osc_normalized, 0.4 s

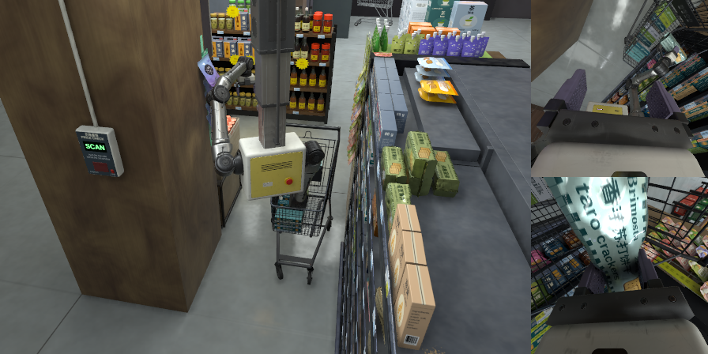R 481 -373 842, 45 -53 -72, 75 -22 63, 49. L 557 5 1361, 0 0 -100, 0 -100 0, 94. Base. Camera -1590 442 2203, 81 -21 -55, -25 -97 -1

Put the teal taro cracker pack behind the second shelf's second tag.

[-0.106, -0.075, 0.604, -0.245, -0.211, -0.232, 0.00, 0.000, 0.000, 0.000, 0.000, 0.000, 0.000, -1.00, 0.000, 0.000, 0.000]
